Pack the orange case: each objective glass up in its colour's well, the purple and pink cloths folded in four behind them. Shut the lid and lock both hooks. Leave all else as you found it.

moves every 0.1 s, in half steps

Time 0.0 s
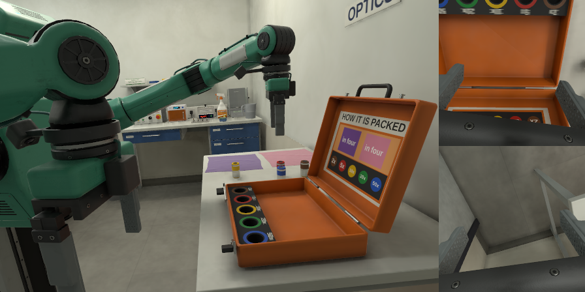C514 R467548311499600500513500599110e399508249 L539532405500600500513500599110e485490480

R499498503 L497498504
L481498510500494496500
L453498523502488490500
L428496534500482484500
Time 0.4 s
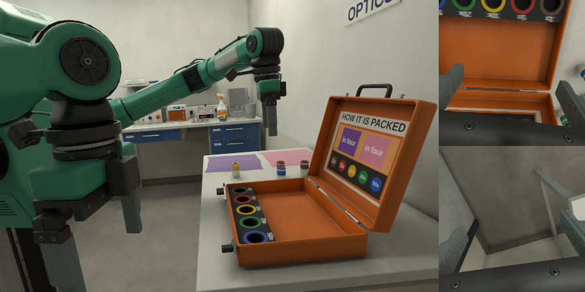C514 R467548311499600500513500599110e399508249 L533532408505600501507498600110e484489486

L413494542501476481500e472474576
L408496544503474480500e468470572
L405496544503474480500e468472563
R498498501 L405496544503474480500e468476555
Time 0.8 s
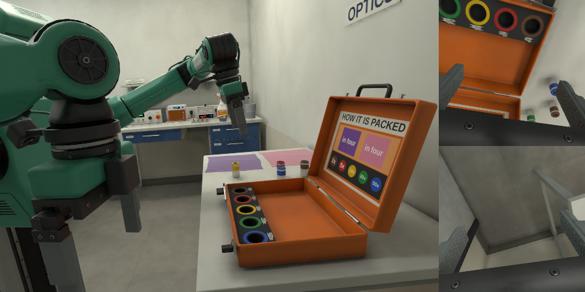C514 R467548311499600500513500599110e399508249 L513531417520598505488497599110e477483502

L405496546503472480500e466474547
L405494546501472481500e466472538
L404494545503474480500e466470534
L415494541502478483500e471472522
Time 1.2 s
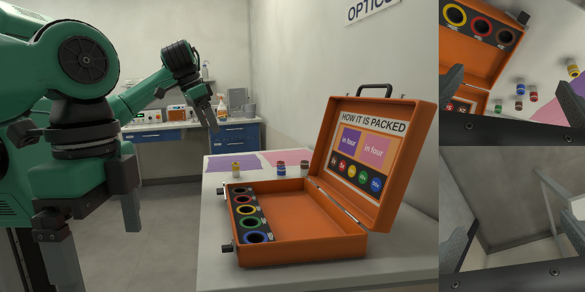C514 R467548311499600500513500599110e399508249 L493530426534593512468499595110e469477511

L429496533501480486500
L453498523502486492500
L481498510
hold
